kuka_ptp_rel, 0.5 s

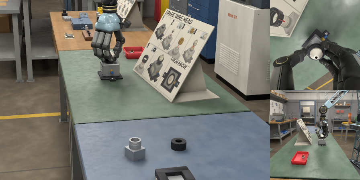R joints -33 40 -35 103 30 47 144, 720 81 971, 1 0 -100, -94 -33 -1, 53, tips 0 -35 176, 30 25 176, 0 41 179, -30 26 176. Torso joints 533. Camera -142 -1503 1436, 50 80 -32, 85 -52 1

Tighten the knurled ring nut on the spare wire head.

PTP_REL {A1 -1.11, A2 -2.17, A3 -1.50, A4 -0.51, A5 -1.62, A6 2.56, A7 1.21}
GRIP(77.2)
SET_thumb({thumb_x 0.0, thumb_y -16.0, thumb_z 0.3})
SET_index({index_x 0.0, index_y 21.5, index_z 1.5})
SET_middle({middle_x 0.0, middle_y 12.6, middle_z -0.8})
SET_ring({ring_x 0.0, ring_y 21.6, ring_z 1.6})
